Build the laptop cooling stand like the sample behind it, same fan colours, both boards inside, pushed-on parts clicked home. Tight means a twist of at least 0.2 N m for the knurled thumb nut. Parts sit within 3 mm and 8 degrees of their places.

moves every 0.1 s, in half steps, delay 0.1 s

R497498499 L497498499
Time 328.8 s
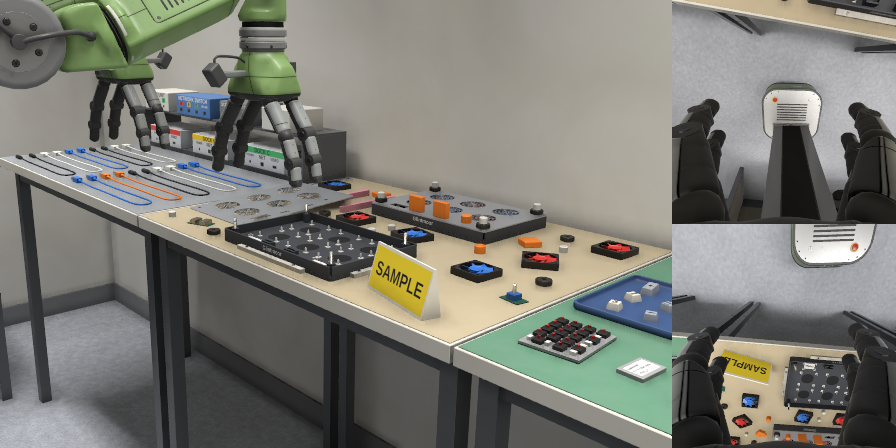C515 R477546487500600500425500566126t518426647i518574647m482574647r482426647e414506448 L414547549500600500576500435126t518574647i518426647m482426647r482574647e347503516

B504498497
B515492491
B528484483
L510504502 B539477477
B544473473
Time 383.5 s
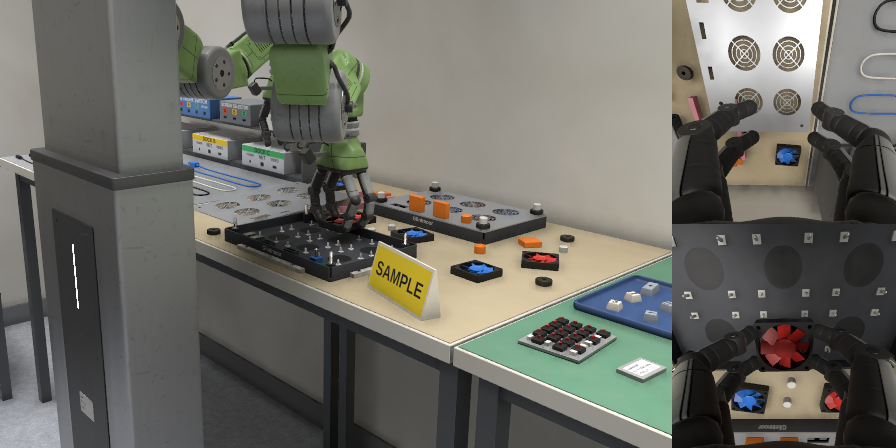C515 R502585570500600500433500574053t518466646i518535646m482535646r482466646e491527494 L469565658501600500433500575054t518535647i518465647m482465646r482535646e437522591

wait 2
R497508497
R496518495
R496520495
R498516496
R498514496
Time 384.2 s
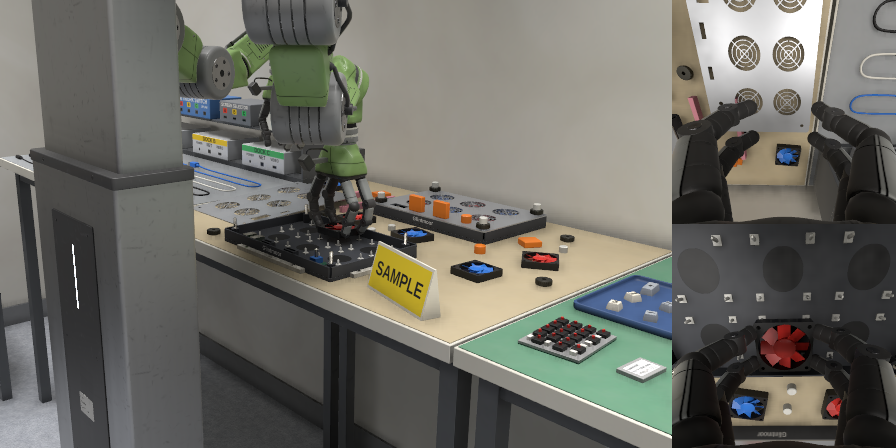C515 R502589570500600500433500574053t518466646i518535646m482535646r482466646e491528493 L469565658501600500433500575054t518535647i518465647m482465646r482535646e437522591

R498514496
hold
hold
R501508497
R501514497
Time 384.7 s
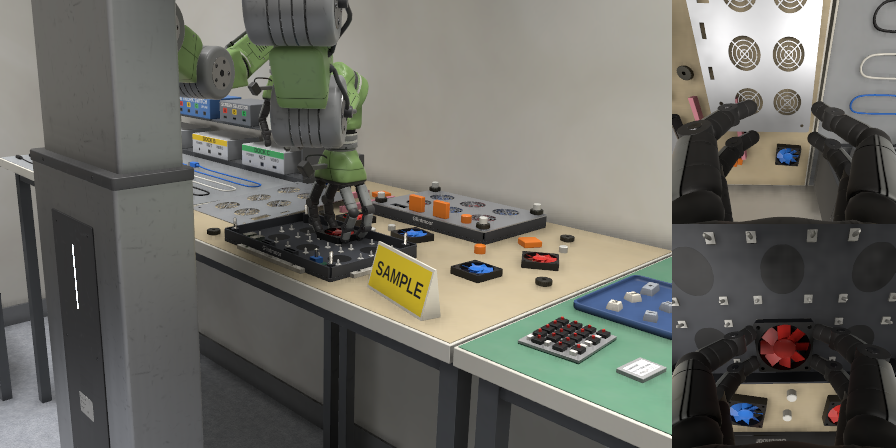C515 R501591570500600500433500574053t519466646i518535646m482535646r482466646e491529493 L469564658501600500433500575054t518535647i518465647m482465646r482535646e437522591

R499518498
R499524498
R501530497t500530490i500458483m500458483r500542483
R501532497t500532489i500456482m500456482r500544482
R500532496t500533488i500455481m500455481r500547480
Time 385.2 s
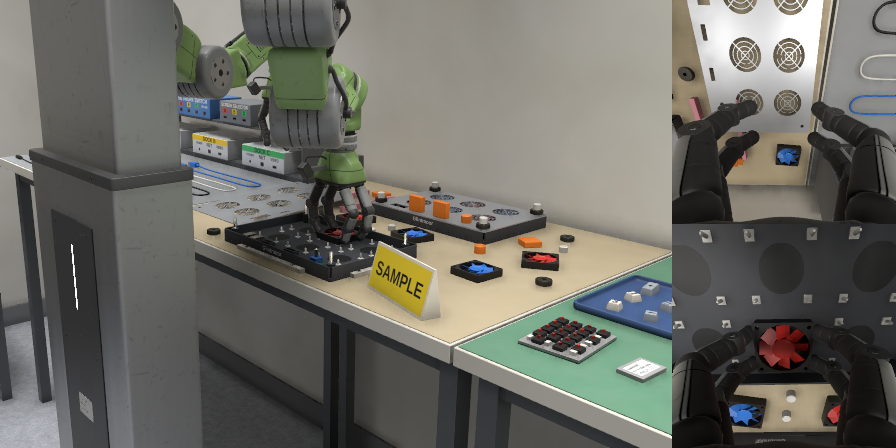C515 R501591570500600501433500574053t519465646i518534645m482534645r482465646e491529494 L469564657501600500433500575054t518535647i518465647m482465646r482535646e437522591

Rt500535488i500453480m500454480r500548480
R501522497r500548479
R501512497
R500506496
R501498497
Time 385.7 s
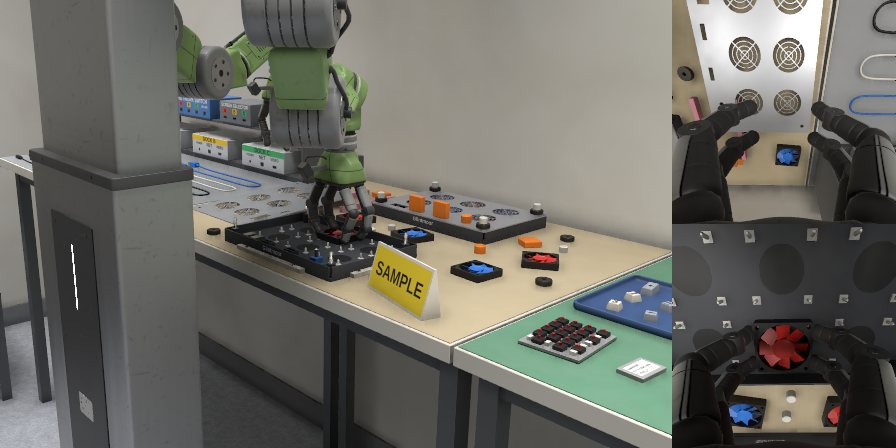C515 R501591570500600500433500574053t519465645i518534645m482534646r482465646e491529493 L469565658501600500433500575054t518535647i518465647m482465646r482535646e437522591

R501498497
hold
Ri500453479m500453479
hold
Rt500527492i500462487m500463487r500538487 L502500499500496500500t500503500i500497500m500497500r500503500
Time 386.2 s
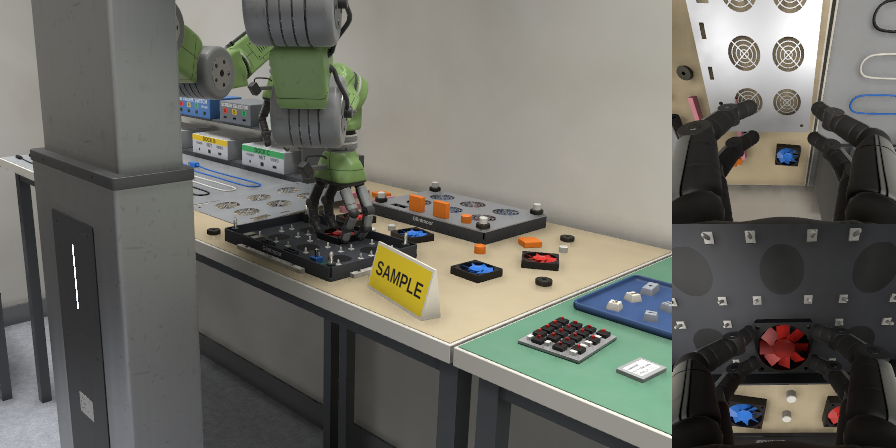C515 R501591570500600500433500574053t519465645i518534646m482534646r482465646e491529493 L469564658501600500433500575054t518535647i518465647m482465646r482535646e437522591

Rt500509499i500486498m500486498r500514498 L511504510500482500500t500509500i500492500m500492500r500509500
Rt500499500i500500501m500500501r500500501 L526510524500464500500i500492500m500492500
Rt500499500i500501500m500501500r500499500 L543518538500442500500
Rt500499500i500501500m500501500r500499500 L555524551502424499500
Rt500498499i500501499m500501499r500498499 L560526557502414499500
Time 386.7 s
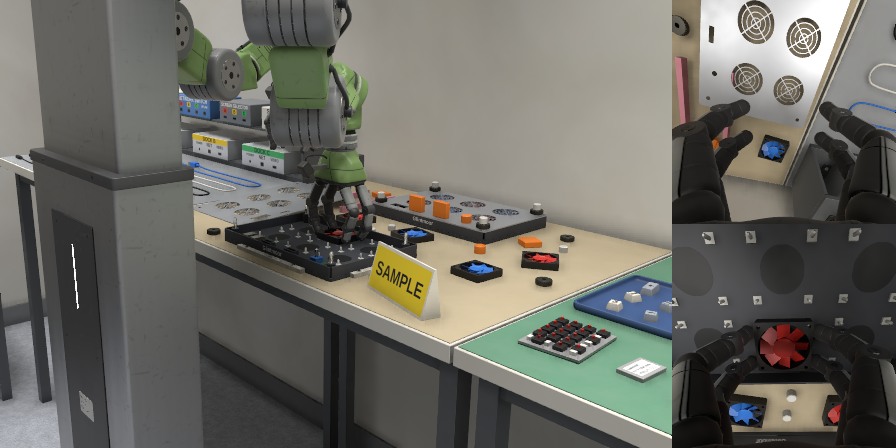C515 R501591570500600500433500574058t519463646i518537646m482537646r482463646e491529493 L477568666500600499410500543071t518544647i518457647m482457646r482544646e443524600

Rt500495500i500504500m500505500r500496500 L560526559502412499500
Ri500505500m500506500r500496500 L560524559502412499500
R498496496t500497501m500504500 L561524556502412499500
R498476496i500502500 L558524553504414498500
R506452498 L552526549504422498500
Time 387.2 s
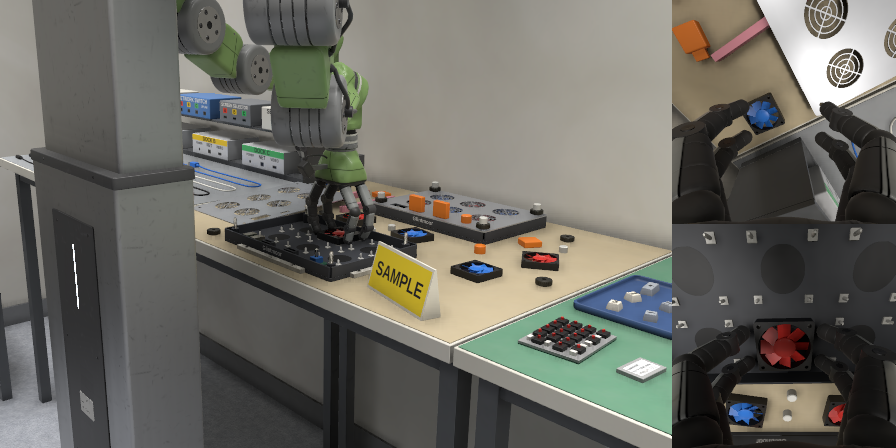C515 R502589569500600500433500574068t519458646i518542646m482542646r482459646e491528493 L493576682499600499406499465071t518544647i518457647m482457646r482544646e455520616

R533434496e502488510 L534530533503442497500e520480526
R567432493 L517532514503466497500e511490515
R596448491 L504522500502484499500
R618468490
R628482488 L498500496
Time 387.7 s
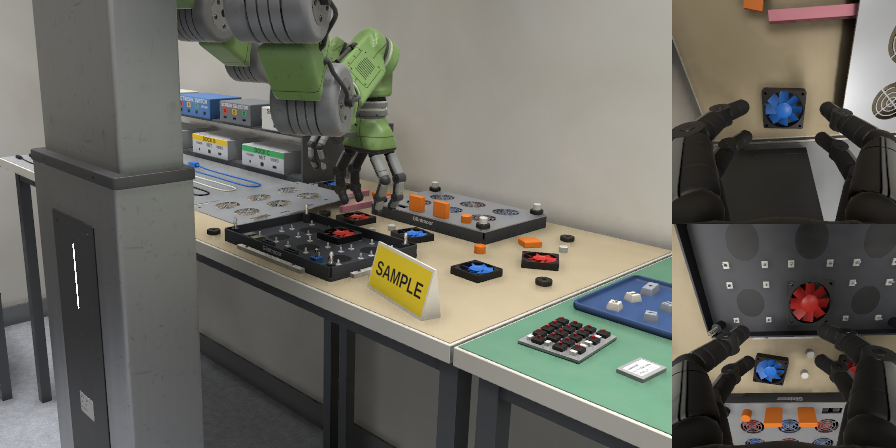C515 R521575568499600500433500574068t519458646i518542646m482542646r482459646e493525497 L498582686500600500421499439071t518544647i518457647m482457646r482544646e458517620

R630484489
R632482487
R628480479
R624478464499502498500 L499498498
R617478447
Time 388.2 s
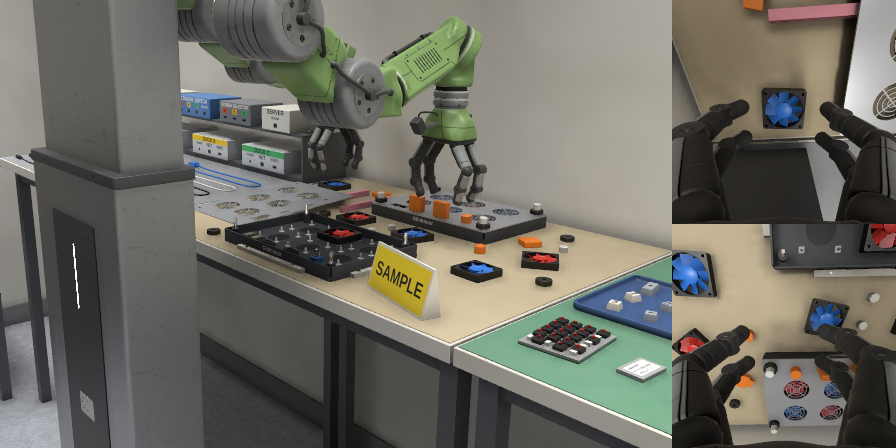C515 R554571564499600500433499574068t519458646i518542646m482542646r482459646e504523508 L498582687500600500421500439071t518544647i518457647m482457646r482544646e458517620

R604476427
R593476412e536500493
R578474399e529500485
R569474392e526496480
R560476398e524492481
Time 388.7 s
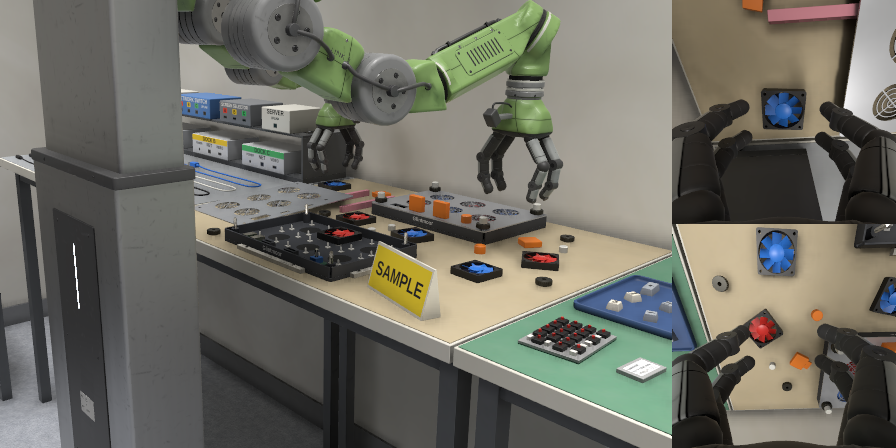C515 R578564541499600500433499575068t519458646i518542646m482542646r482459646e513521505 L498582687500600500421500439071t518544647i518457647m482457646r482544646e458518620

R551484411e523490483
R532502438e514496487
R517516464
R506516484
hold
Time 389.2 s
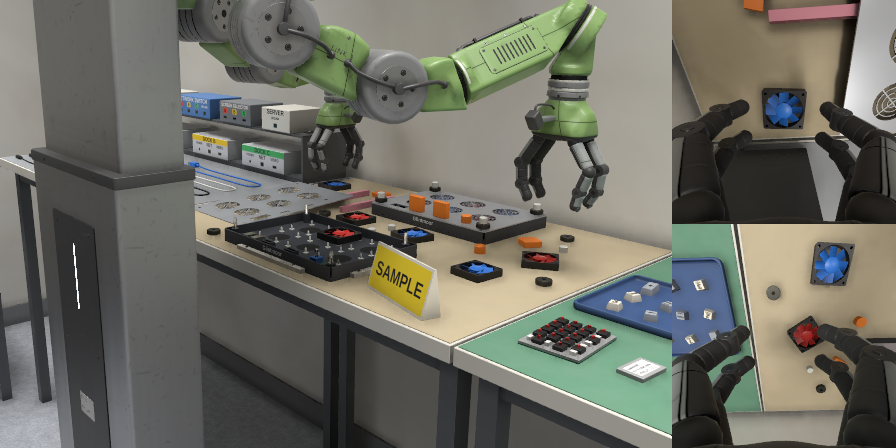C515 R586565527499600500433500575068t519458646i518542646m482542646r482459646e516521502 L498582687500600500421500439071t518544647i518457647m482457646r482544646e458517620

hold
hold
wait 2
R497500499 L498498496
hold
hold
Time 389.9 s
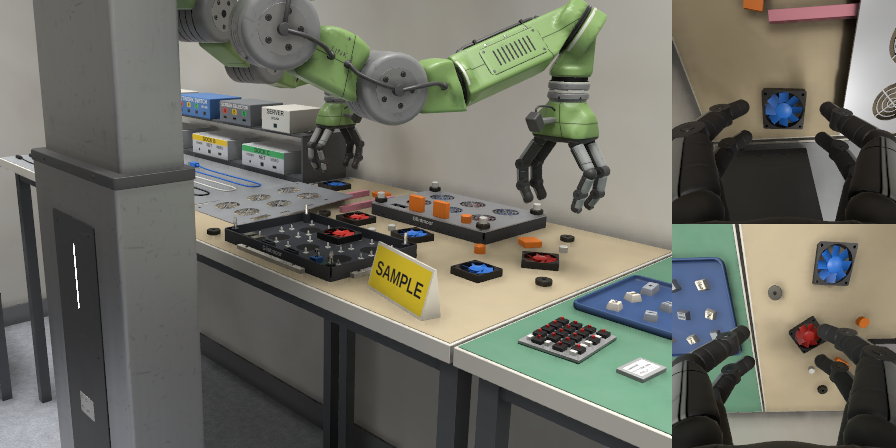C515 R586565527500600500434500575068t519458646i518542646m482542646r482459646e516521502 L498582686500600500421500439071t518544647i518457647m482457646r482544646e458517620

hold
R499500498 L497512499
L497526499
L497538497
L497538499
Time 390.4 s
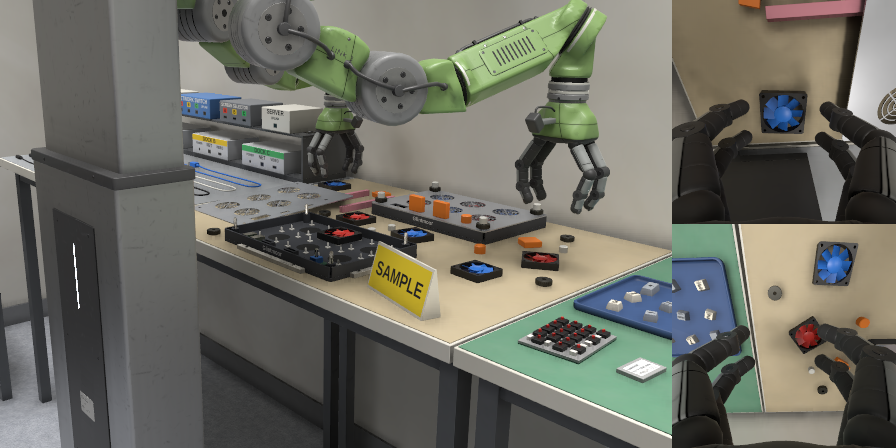C515 R586565527500600500434500575068t519458646i518542646m482542646r482459646e516521502 L498587686499600500421500439071t518544647i518457647m482457646r482544646e458518620

L499534498
L499526498
L499514498
hold
hold
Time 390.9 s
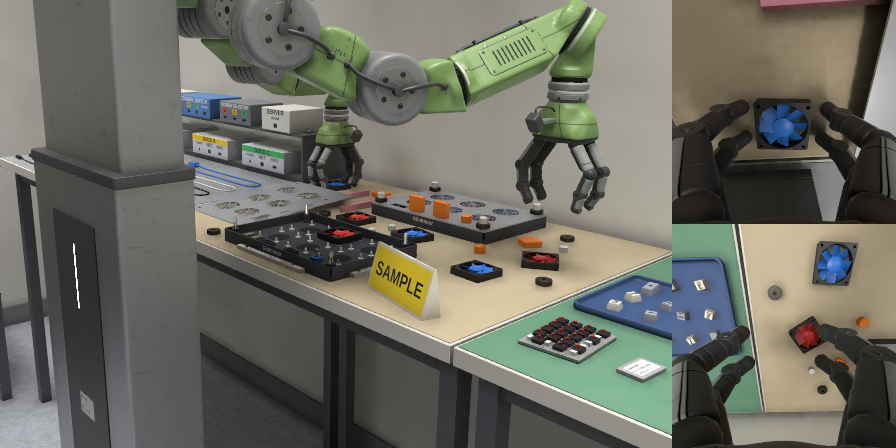C515 R586565527500600500434500575068t519458646i518542646m482542646r482459646e516521502 L498593686500600500421500439071t518544647i518457647m482457646r482544646e458518621

Lt500497500i500503500m500503500r500497500
Lt500492500i500508500m500509500r500491500
Lt500499500i500502500m500502500r500498500
Lt500489499i500516498m500516498r500484498
Lt500475494i500536490m500536490r500465490
Lt500461486i500551477m500551477r500449477
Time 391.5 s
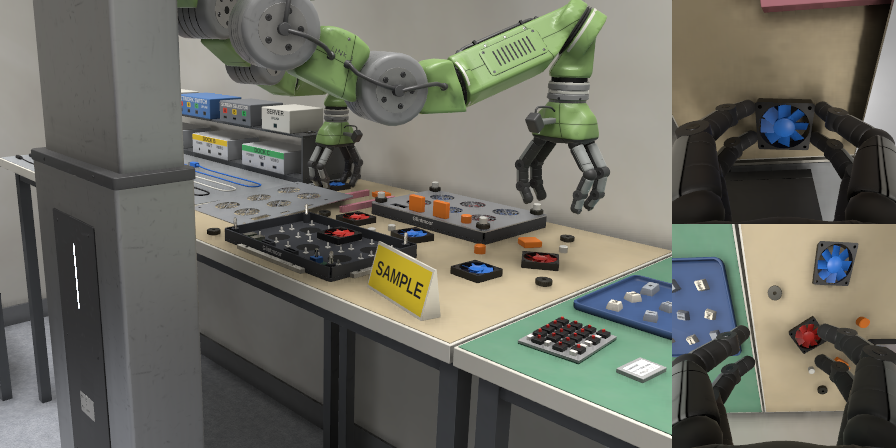C515 R586565527500600500434500575068t519458646i518542646m482542646r482459646e516521502 L498593686500600500421500439054t518536646i518465646m482465646r482536646e458518621

L497496497t500461484i500552474m500553474r500446474
L498478496t500462485i500551475m500551475r500448475
L499454494500504500500t500464487i500549477m500550477r500450477
L504432479500522500500t500466487i500548478m500548478r500452478
L507422456500542500500t500467489i500547480m500547480r500453480
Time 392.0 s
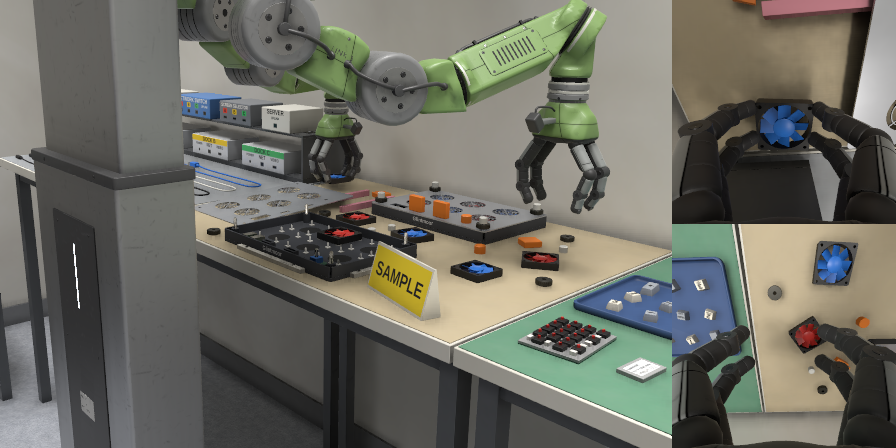C515 R586565527500600499434500575068t519458646i518542646m482542646r482459646e516521502 L498585685500600500417500444053t518535646i518466646m482466646r482535646e457519619

L512436423500554500500i500546480m500546480r500454480
L518458396498558501500t500468489r500454481
L523476381498560501500i500545481m500546481r500455481
L524482379499560503500
L524486379499560503500
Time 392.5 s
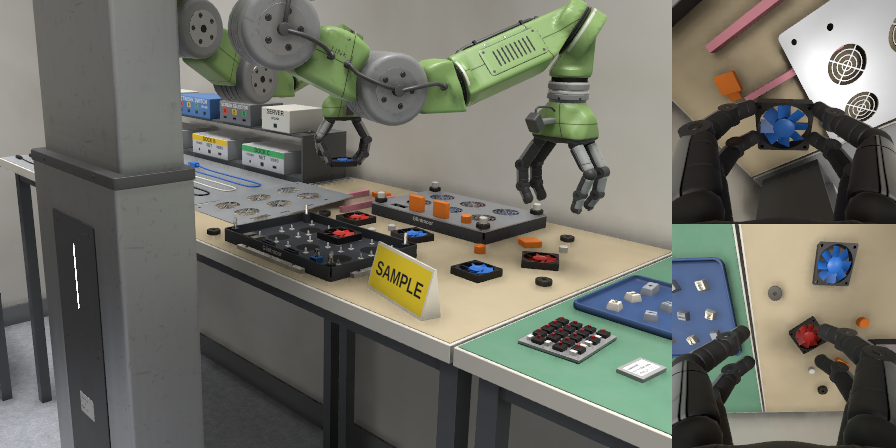C515 R586565527500600500434500575068t519458646i518542646m482542646r482459646e516521502 L504574659501600501400501493053t518535646i518466646m482466646r482535646e454527601

L523484381498560501500
L522484379498560501500
R497498499 L522484379498560501500
L523486381499560503500
L524486383499560503500
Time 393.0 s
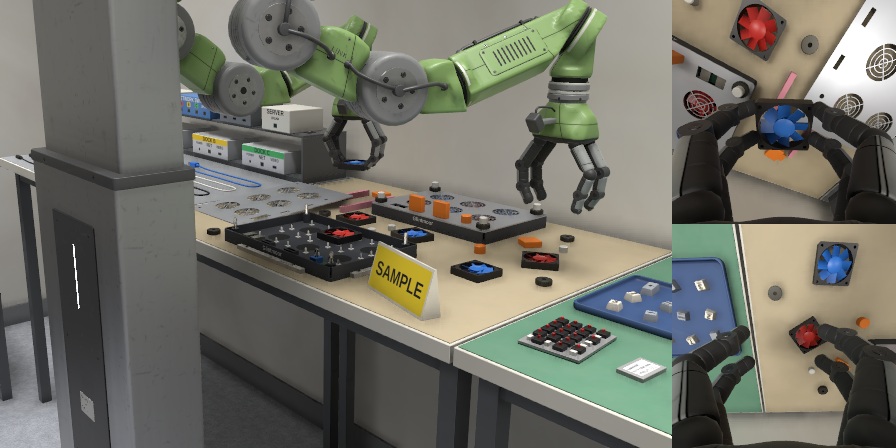C515 R586565527500600500433500575068t519458646i518542646m482542646r482459646e516521502 L510570628500600501411500545053t518535646i518466646m482466646r482535646e450529584

L520486391498556501500
L518490405498548501500
L512506436498534501500
L505520465498520501500
L499518487
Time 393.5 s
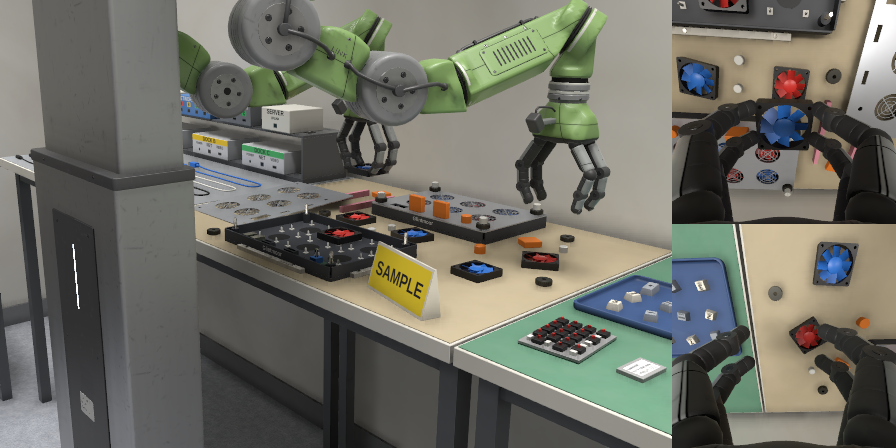C515 R586565527500600500434500575068t519458646i518542646m482542646r482459646e516521502 L514570608500600501433499574053t518535646i518466646m482466646r482535646e447529577

L498506496497502499500
hold
hold
hold
hold
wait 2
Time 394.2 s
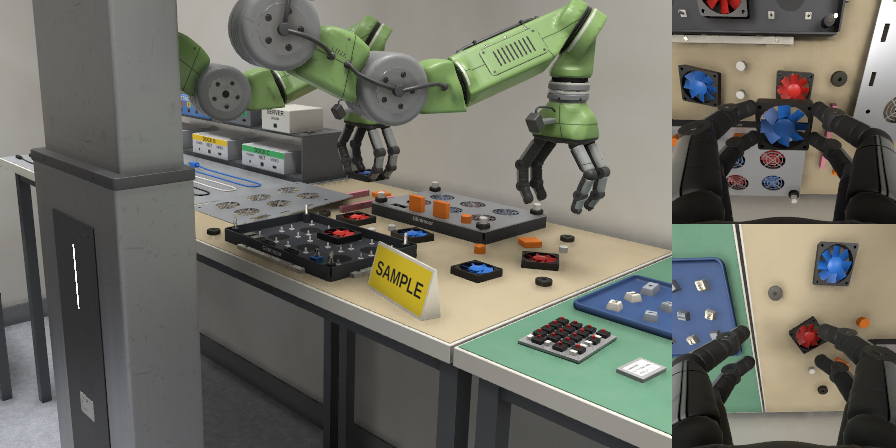C515 R586565527500600500434500575068t519458646i518542646m482542646r482459646e516521502 L515571608500600500434500575053t518535646i518466646m482466646r482535646e447530577

L498500501
hold
L498498501
hold
B496500500
B484500501
B468500501
B454501502
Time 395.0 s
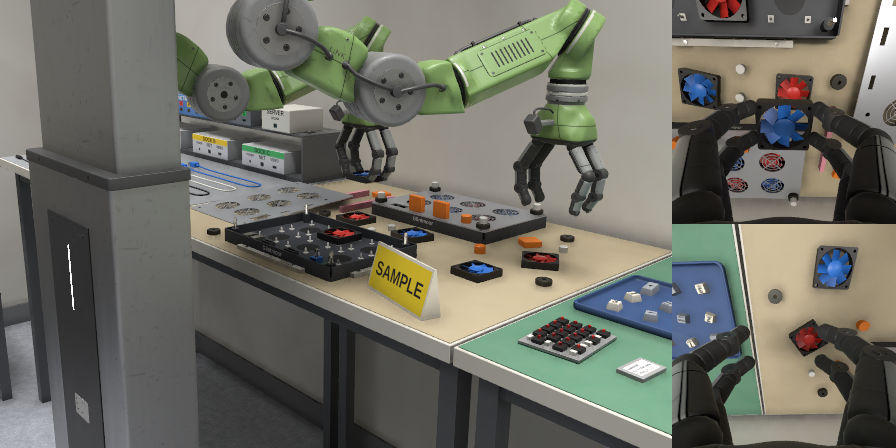C515 R583566524499600499433500575068t519458646i518542646m482542646r482459646e511521498 L511572605499600499434500575053t518535646i518466646m482466646r482535646e442530573

B446501502
B444501502
B449501502
B460501501
B476500501
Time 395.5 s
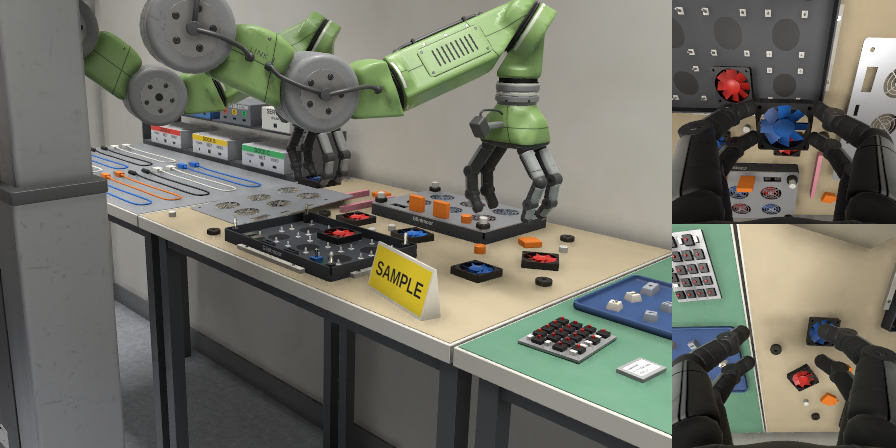C515 R560564505500600500433500574068t519458646i518542646m482542646r482459646e491521481 L488570585501600501433500574053t518535646i518466646m482466646r482535646e422530555

hold
hold
hold
hold
hold
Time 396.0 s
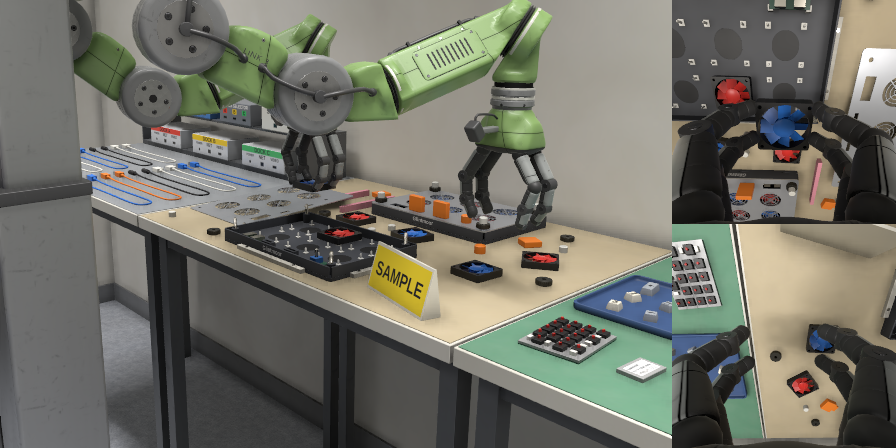C515 R561566506499600499433500574068t519458646i518542646m482542646r482459646e490521480 L489571586500600500433500574053t518535646i518466646m482466646r482535646e421530554

hold
hold
hold
hold
hold
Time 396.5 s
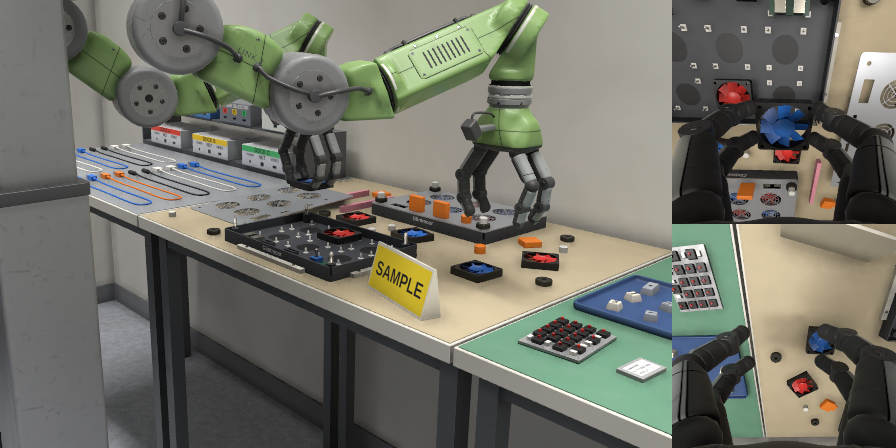C515 R560565505500600500433500574068t519458646i518542646m482542646r482459646e490521480 L487571585500600500433500574053t518535646i518466646m482466646r482535646e420530554

L497516499
L494532496
L491548495
L494556496
L497552499
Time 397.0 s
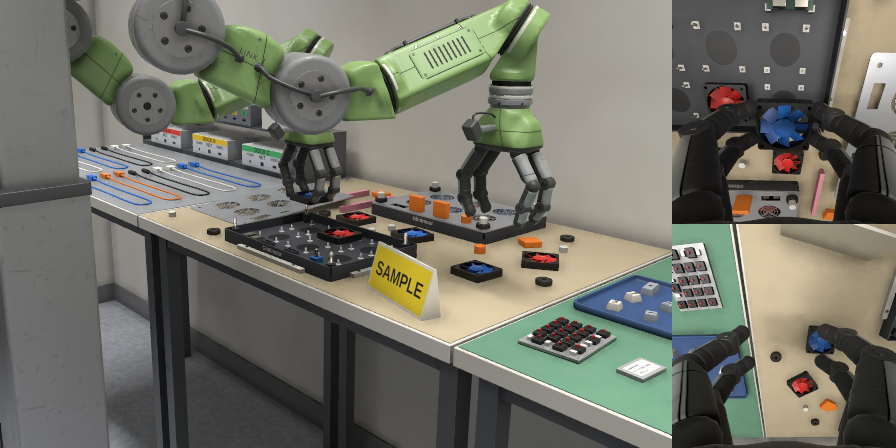C515 R560565505500600500433500574068t519458646i518542646m482542646r482459646e490521480 L487580585500600500433500574053t518535646i518466646m482466646r482535646e418534553

L498538501
L498518501
hold
L497498499
Lt500469490m500545481
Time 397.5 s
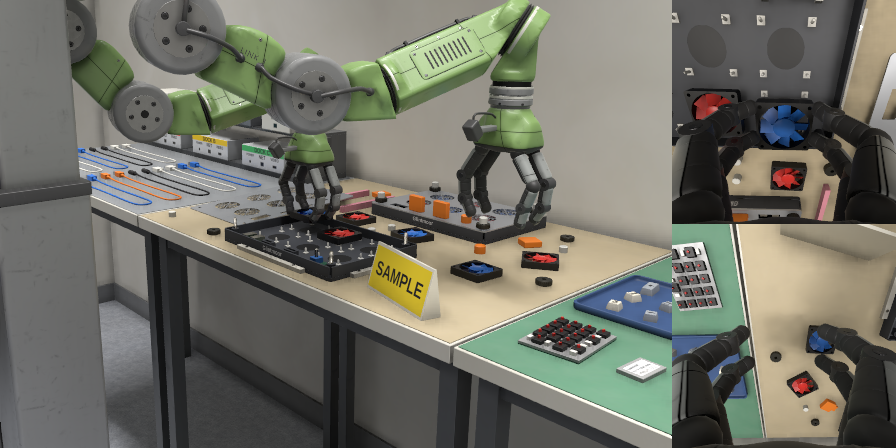C515 R560565505500600500433500574068t519458646i518542646m482542646r482459646e490521480 L487585585500600500433500574053t518535646i518466646m482466646r482535646e418536553

L497500499
L495508498
L494516496
L496518495
L497514497
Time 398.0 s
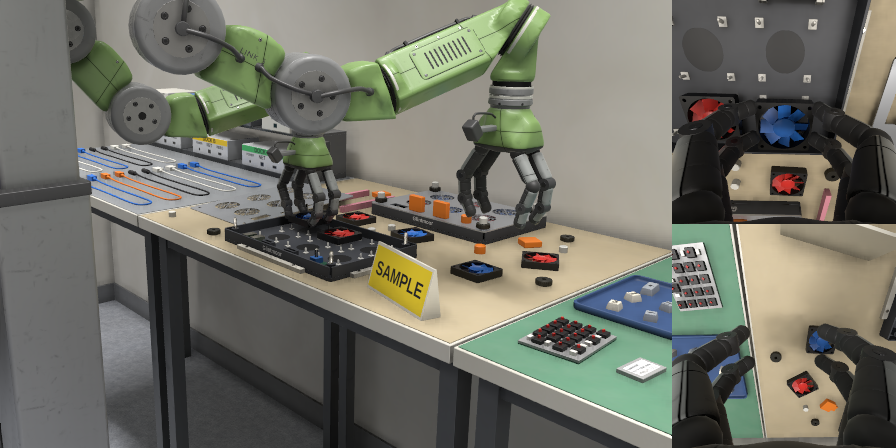C515 R560565505500600500433500574068t519458646i518542646m482542646r482459646e490521480 L486588584500600500433500574053t518535646i518466646m482466646r482535646e417537552

L497514499
L498512501
L497508499
L497502499
hold
hold
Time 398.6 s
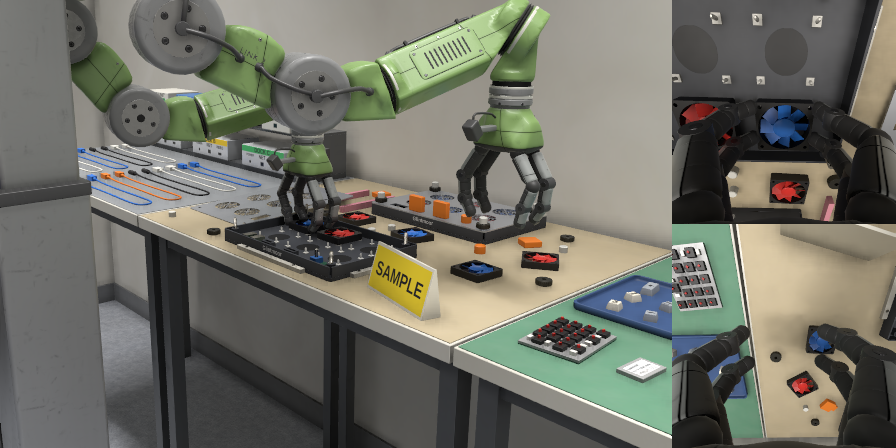C515 R560565505500600500433500574068t519458646i518542646m482542646r482459646e490521480 L486591584500600500433500574053t518535646i518466646m482466646r482535646e416538552

L497506499
L497512499
L497516499
L497522499
L497526499
L497530499t500468489
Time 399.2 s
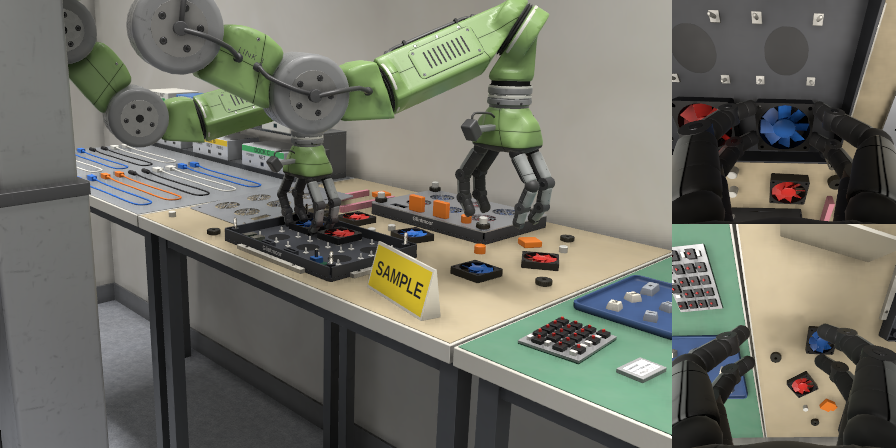C515 R559565505500600500433500574068t519458646i518542646m482542646r482459646e490521480 L486591584501600501433500574053t519535646i518466646m482466645r482535646e417538552

hold
L496528500t500467489i500545481m500546481r500453481
L496520500
L496512500
L496504500
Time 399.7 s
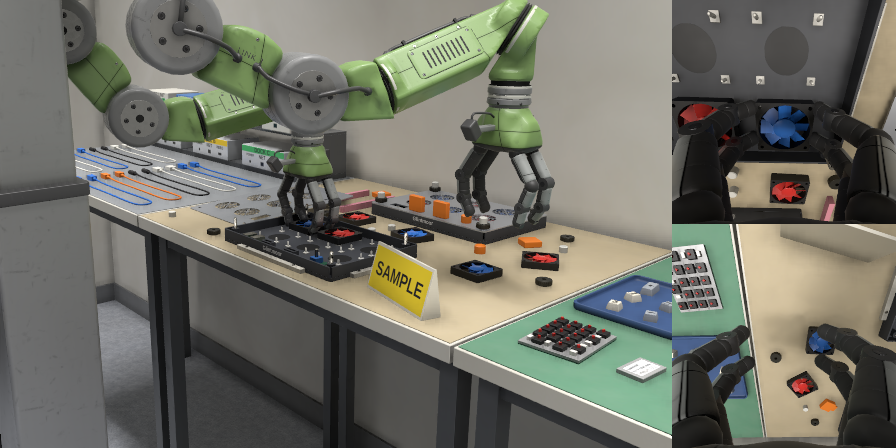C515 R560565505500600500433500574068t519458646i518542646m482542646r482459646e490521480 L487591584500600501433500574053t519535646i518466646m482466645r482535646e417538552

L496498500
L496496500
Lt500467488i500546480m500546480r500453480
hold
hold
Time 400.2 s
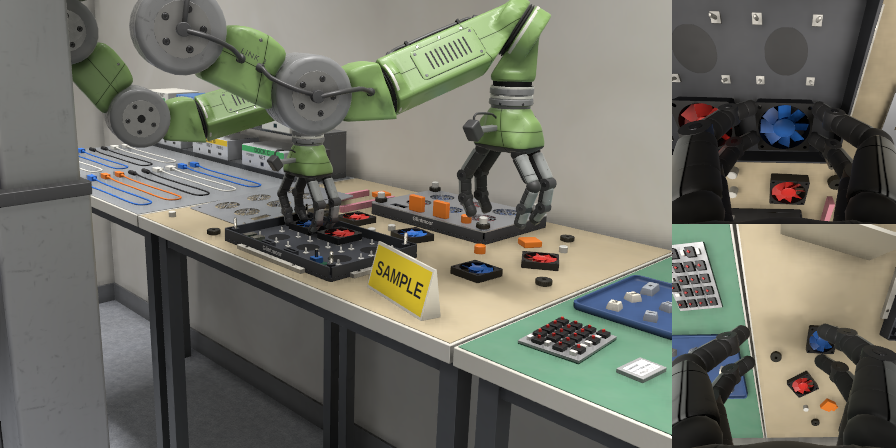C515 R560565505500600500433500574068t519458646i518542646m482542646r482459646e490521480 L486591584500600500433500574053t519535646i518466646m482466646r482535646e416538552

hold
Lt500474492i500537487m500537487r500463487
Lt500491499i500513498m500514498r500486498
L497498499t500501500i500500501m500500501r500500501
Lt500501500i500499500m500499500r500501500
Lt500502500i500499500m500499500r500501500
Li500499499m500499499r500501499
Lt500505500i500495500m500495500r500504500
Li500494500m500494500r500505500
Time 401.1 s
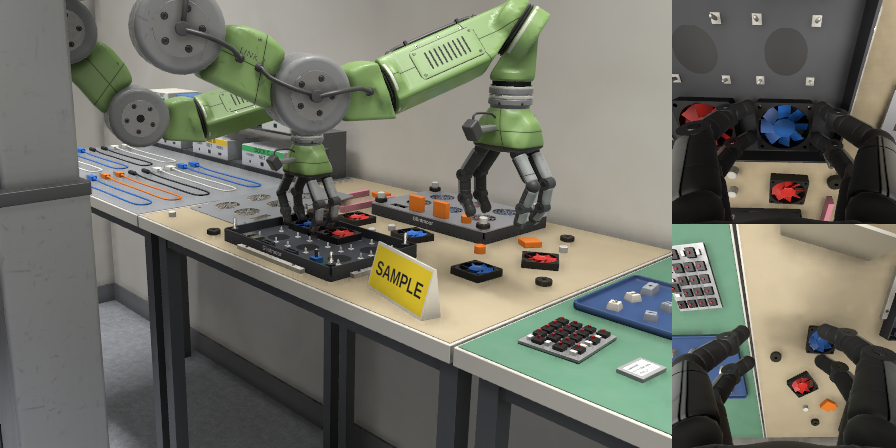C515 R560565505500600500433500574068t519458646i518542646m482542646r482459646e490521480 L486591584500600500433500574059t519538646i518463646m482463646r482538646e416538552

Lt500503500i500496500m500496500
Lr500502500
L500494500
L500476500
L502456504
